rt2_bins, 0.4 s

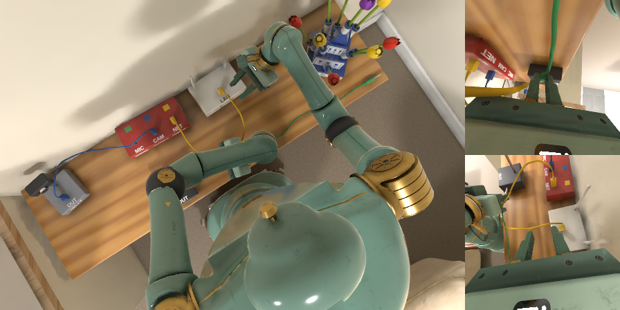R 431 -147 180, -4 63 -78, 100 4 -1, 36. L 290 34 82, 19 67 -72, -97 24 -3, 13. Base. Camera 205 26 1227, 7 -5 -100, -54 -84 0

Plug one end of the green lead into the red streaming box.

0 128 128 128 128 128 128 172 145 122 199 92 129 137 255 128 128 128
